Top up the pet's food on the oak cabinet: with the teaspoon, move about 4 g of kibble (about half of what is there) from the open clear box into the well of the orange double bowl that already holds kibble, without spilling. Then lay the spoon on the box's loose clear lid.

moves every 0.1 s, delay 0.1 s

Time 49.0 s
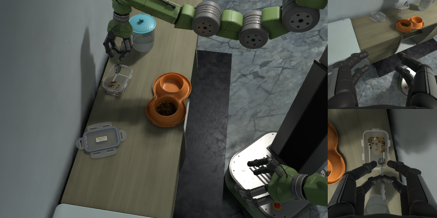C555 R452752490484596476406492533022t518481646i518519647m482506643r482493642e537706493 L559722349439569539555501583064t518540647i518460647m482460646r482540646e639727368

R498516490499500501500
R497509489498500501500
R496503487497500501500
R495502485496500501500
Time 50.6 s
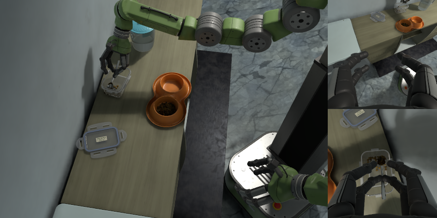C555 R449759478470581450410493543022t518481646i518519647m482506643r482493642e543719494 L559722349439569539555501583064t518540647i518460647m482460646r482540646e639727368

R509503506483505509500
R510500505484506509500
R512499504485508509500
R513496503486510510500
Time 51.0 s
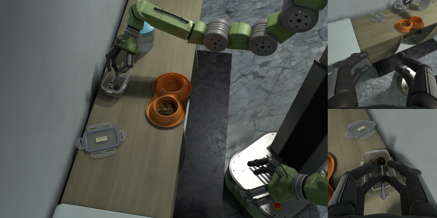C555 R452759479456563437415493552022t518481646i518519647m482506643r482493642e553731497 L559722349439569539555501583064t518540647i518460647m482460646r482540646e639727368

R514494503486511510500
R514491503487511509500
R516490503488509509500
R518489500489506508500
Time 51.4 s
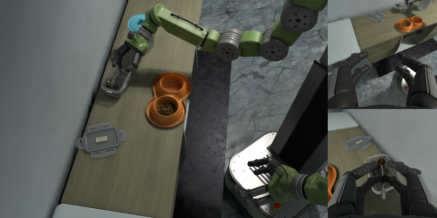C555 R457756481439545435425493566022t518481646i518519647m482506643r482493642e567742496 L559722349439569539555501583064t518540647i518460647m482460646r482540646e639727368

R524491495492500506500
R528492491495495503500
R532495487497490502500
R533497485498488501500
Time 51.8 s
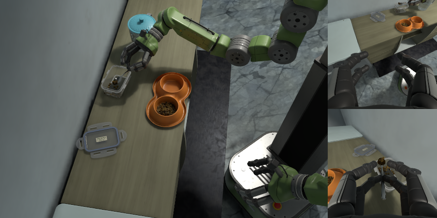C555 R467752478439536429423494563022t518481646i518519647m482506643r482493642e576746494 L559722349439569539555501583064t518540647i518460647m482460646r482540646e639727368

R534499485499488501500
R534500486499487500500
R534501485499487500500
R534502485499487500500
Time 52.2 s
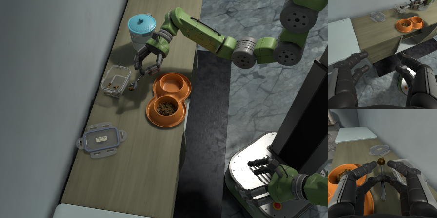C555 R481752471451534419414495550022t518481646i518519647m482506643r482493642e581748493 L559722349439569539555501583064t518540647i518460647m482460646r482540646e639727368

R533503484499487501500
R533503484498487501500
R533504484498487500500
R533507486499488500500
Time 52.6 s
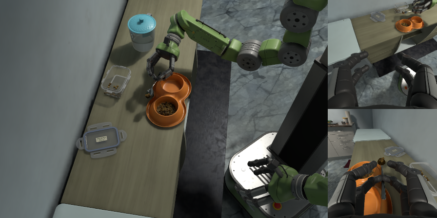C555 R497754464467531411406495533022t518481646i518519647m482506643r482493642e586749491 L559722349439569539555501583064t518540647i518460647m482460646r482540646e639727368

R529507487499489500500
R523506490499491500500
R514504493500494500500
R507502497
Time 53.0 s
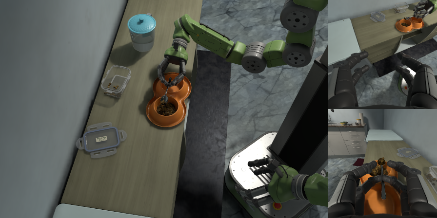C555 R504756461475531408403494524022t518481646i518519647m482506643r482493642e590750489 L559722349439569539555501583064t518540647i518460647m482460646r482540646e639727368

R503500499500498500500
hold
hold
hold
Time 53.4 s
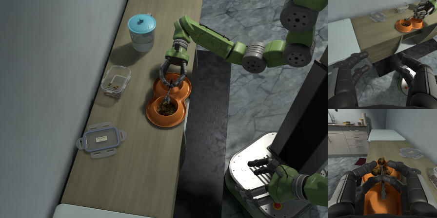C555 R505756460477531408403495523022t518481646i518519647m482506643r482493642e590750489 L559722349439569539555501583064t518540647i518460647m482460646r482540646e639727368

hold
hold
R501496499505500500500e497501500
R500493498510500499500
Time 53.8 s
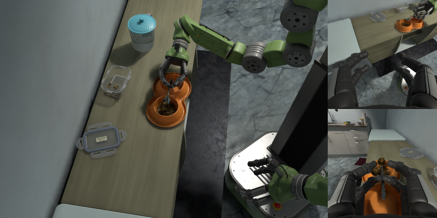C555 R505756460477533408403494522022t518481646i518519647m482506643r482493642e590750489 L559722349439569539555501583064t518540647i518460647m482460646r482540646e639727368

R500490496515499498500
R500489495518499497500
R499488494520499497500
R499489493520500497500
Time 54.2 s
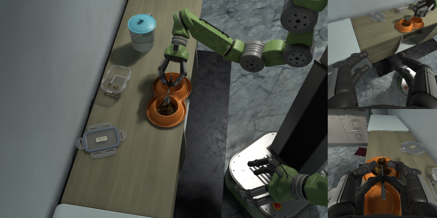C555 R504753459480554419402493520022t518481646i518519647m482506643r482493642e586746488 L559722349439569539555501583064t518540647i518460647m482460646r482540646e639727368

R499490492520500498500
R499491491519499498500
R499491491519499497500
R499491490520499497500
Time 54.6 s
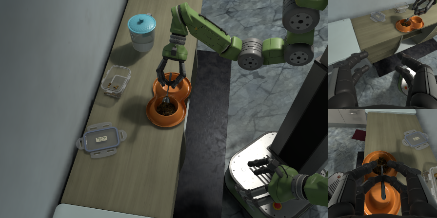C555 R503750455483578440402491516022t518481646i518519647m482506643r482493642e581740485 L559722349439569539555501583064t518540647i518460647m482460646r482540646e639727368

R499492489520499497500
R500493488520499497500
R500493488520499497500
R499493487520499498500
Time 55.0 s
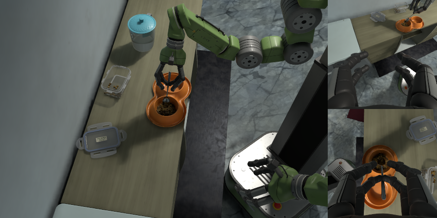C555 R503748451487592464401491512022t518481646i518519647m482506643r482493642e577731479 L559722349439569539555501583064t518540647i518460647m482460646r482540646e639727368

R499495487519499498500
R499496486519500497500
R499497486520500497500
R499497486520499498500
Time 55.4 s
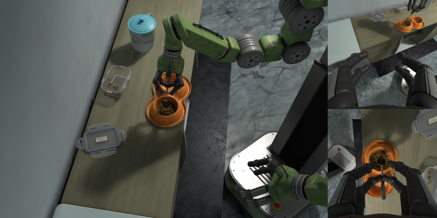C555 R502747447491599488401492509022t518481646i518519647m482506643r482493642e574721471 L559722349439569539555501583064t518540647i518460647m482460646r482540646e639727368

R499497487518499498500
R500495489516499498500
R499490493511500499500
R497486499506500500500
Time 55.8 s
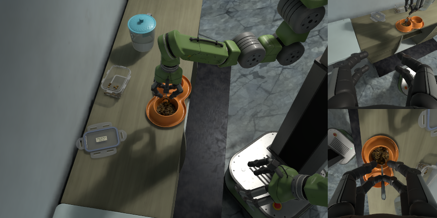C555 R501745442494599510400493507022t518481646i518519647m482506643r482493642e571712464 L559722348439569539555501583064t518540647i518460647m482460646r482540646e639727368

R490485511500502500500
R482487523495503501500
R473492535491505502500
R467496541489506503500
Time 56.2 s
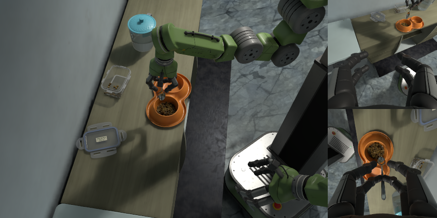C555 R494740450493600506401493511022t518481646i518519647m482506643r482493642e566708467 L559722348439569539555501583064t518540647i518460647m482460646r482540646e639727368

R470499537490505503500
R476499530491504503500e483500517
R481499524493504502500e488495515 Le499500500
R482499523494504502500e487495515
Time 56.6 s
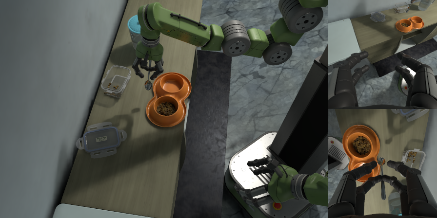C555 R483740463491599493402492519022t518481646i518519647m482506643r482493642e559708475 L559722349439569539555501583064t518540647i518460647m482460646r482540646e639727368

R482499523494503502500e486498515
R481499524493503502500e485500515
R481499524493503503500e486498516
R480500526493504503500e486498517
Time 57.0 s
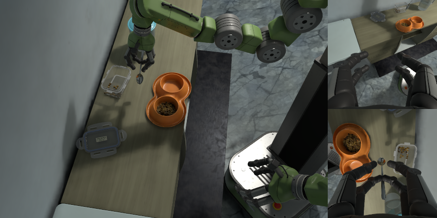C555 R474740472489598484403492524022t518481646i518519647m482506643r482493642e553707481 L559722349439569539555501583064t518540647i518460647m482460646r482540646e639727368

R475500532491505503500e482495522
R470500539490506503500e477493528
R470499538490506503500e476492527 Le499499499
R476500531492505503500
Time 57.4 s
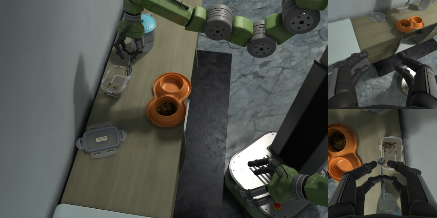C555 R462740486484595472405494532022t518481646i518519647m482506643r482493642e545703491 L559722349439569539555501583064t518540647i518460647m482460646r482540646e639727368

R486499518495503502500
R496499507
R501498500
hold
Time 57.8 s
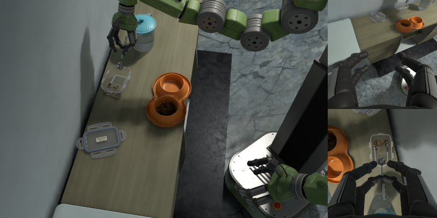C555 R458741491482593468406494535022t518481646i518519647m482506643r482493642e542702495 L559722349439569539555501583064t518540647i518460647m482460646r482540646e639727368

hold
hold
R499508496500501501500
R497516491501501501500
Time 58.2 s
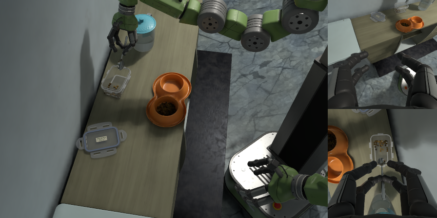C555 R457741491481593469407493535022t518481646i518519647m482506643r482493642e542703495 L559722349439569539555501583064t518540647i518460647m482460646r482540646e639727368

R497524488502501500500
R496525488
R497525489
R498521490500501501500
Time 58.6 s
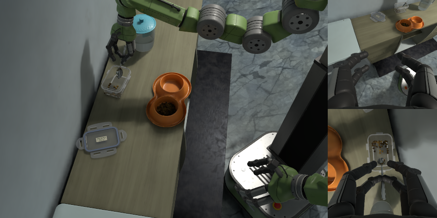C555 R455752486482594471407493536022t518481646i518519647m482506643r482493642e542709492 L559722349439569539555501583064t518540647i518460647m482460646r482540646e639727368

R497514489
R496507486
R495501483
R495500482
